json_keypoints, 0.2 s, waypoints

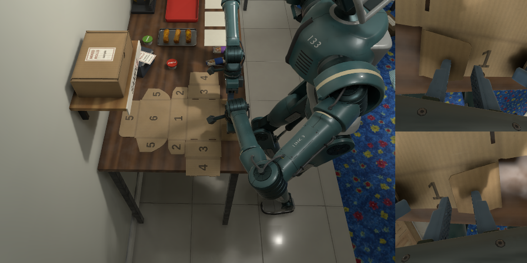R 328 -45 42, 1 31 -95, -2 -95 -31, 29. L 330 73 42, -1 -31 -95, -1 -95 31, 29. Base. Camera 442 764 1078, 2 -54 -84, -100 0 -2
{"right": {"points": [327.6, -82.2, 156.2, 328.7, -21.4, 50.0, 327.9, -67.9, 34.6]}, "left": {"points": [330.6, 110.0, 156.4, 329.2, 49.5, 49.9, 329.9, 96.3, 34.7]}, "base": [0.0, 0.0, 0.000]}

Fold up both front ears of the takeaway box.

{"right": {"points": [325.5, -85.5, 173.5, 327.6, -41.0, 59.9, 327.0, -85.2, 51.5]}, "left": {"points": [329.1, 114.3, 173.7, 330.0, 70.2, 59.8, 330.5, 114.6, 51.6]}, "base": [-0.2, -0.1, 0.000]}
